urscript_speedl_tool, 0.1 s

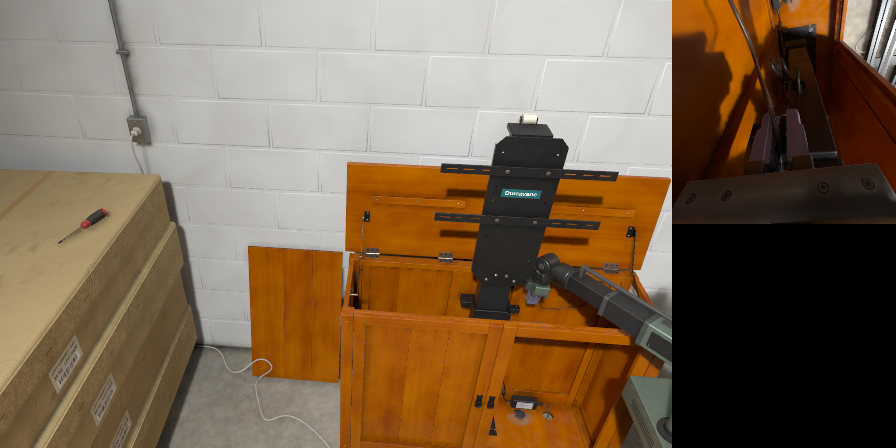R 754 1324 1470, -9 99 6, -8 5 -100, 9. Base. Camera 2097, 0 55 83, 100 0 0

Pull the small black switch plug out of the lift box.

speedl(in_tool([0.220, 0.046, -0.018, 0.02, 0.09, 0.24]), a=5)
rq_move(255)
set_base([0.000, 0.000, 0.00])
